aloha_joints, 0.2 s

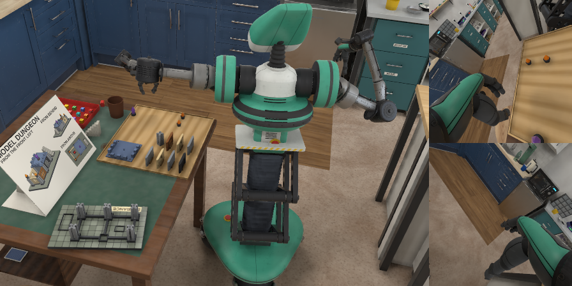R joints 7 59 49 139 85 -108 19, 335 -341 315, 1 0 -100, 98 20 1, 96, tips 15 -12 123, 21 106 124, 4 106 125, -13 107 122, -28 104 102. L joints 56 104 -68 79 143 -75 -102, 333 572 123, 1 0 -100, -43 90 -1, 34, tips 15 -22 124, 24 -71 126, 6 -71 126, -10 -40 66, -22 -39 60. Torso joints 218. Base. Camera -1469 238 1255, 78 0 -62, 3 -100 4
[0.974, 1.821, -1.195, 1.376, 2.499, -1.315, -1.775, 0.36, 0.015, -0.022, 0.124, 0.024, -0.071, 0.126, 0.006, -0.071, 0.126, -0.010, -0.040, 0.066, -0.022, -0.039, 0.060, 0.130, 1.033, 0.852, 2.432, 1.480, -1.889, 0.328, 1.00, 0.015, -0.012, 0.123, 0.021, 0.106, 0.124, 0.004, 0.106, 0.125, -0.013, 0.107, 0.122, -0.028, 0.104, 0.102, 0.218, 0.000, 0.000, 0.000]

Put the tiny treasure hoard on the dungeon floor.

[0.978, 1.832, -1.184, 1.380, 2.499, -1.319, -1.754, 0.36, 0.015, -0.023, 0.124, 0.024, -0.071, 0.126, 0.006, -0.071, 0.126, -0.010, -0.040, 0.066, -0.021, -0.039, 0.060, 0.130, 1.033, 0.853, 2.433, 1.480, -1.890, 0.328, 1.00, 0.015, -0.012, 0.123, 0.021, 0.106, 0.124, 0.004, 0.106, 0.125, -0.013, 0.107, 0.122, -0.028, 0.104, 0.102, 0.218, 0.000, 0.000, 0.000]
